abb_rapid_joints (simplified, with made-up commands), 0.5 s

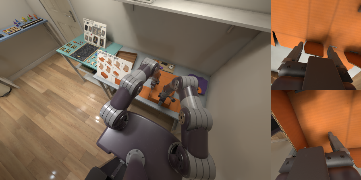R joints -25 65 13 82 1 21 -67, 448 -8 15, -2 0 -100, 100 1 -2, 83. L joints -7 64 17 70 -6 18 -75, 572 129 43, 21 0 -98, -98 -4 -21, 85. Torso joints 793. Base. Camera -1 34 854, 45 25 -86, 49 -87 0
T_ROB_R: MoveAbsJ [-24.8,65.0,13.4,81.7,0.9,20.7,-66.8], v10, fine, tool0;
T_ROB_R: g_MoveTo 83.0;
T_ROB_L: MoveAbsJ [-7.4,63.8,16.7,69.7,-5.7,17.9,-74.9], v10, fine, tool0;
T_ROB_L: g_MoveTo 84.8;
Set_torso [793.5];
Set_base [0.0,0.0,0.0];

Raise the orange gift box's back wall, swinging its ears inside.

T_ROB_R: MoveAbsJ [-24.5,66.9,12.8,79.8,2.1,22.7,-68.3], v20, fine, tool0;
T_ROB_R: g_MoveTo 82.1;
T_ROB_L: MoveAbsJ [-7.4,64.8,16.6,68.8,-6.3,17.7,-74.3], v20, fine, tool0;
Set_base [0.1,0.1,0.0];
